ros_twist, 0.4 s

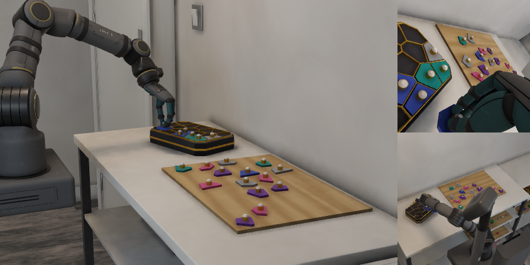R 478 111 87, -1 0 -100, 36 -93 0, 6, tips 13 30 105, 18 47 106, 4 49 105. Base. Camera -118 -1612 513, 36 90 -24, 93 -38 -1

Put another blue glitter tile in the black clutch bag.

twist: {linear: {x: 0.165, y: 0.088, z: -0.003}, angular: {x: 0.00, y: -0.01, z: 0.54}}
gripper: {position: 0.000}
thumb: {thumb_x: -0.002, thumb_y: 0.002, thumb_z: -0.001}
index: {index_x: 0.000, index_y: 0.000, index_z: 0.000}
middle: {middle_x: 0.000, middle_y: 0.000, middle_z: 0.000}
cmd_vel: {linear: {x: 0.000, y: 0.000}, angular: {z: 0.000}}
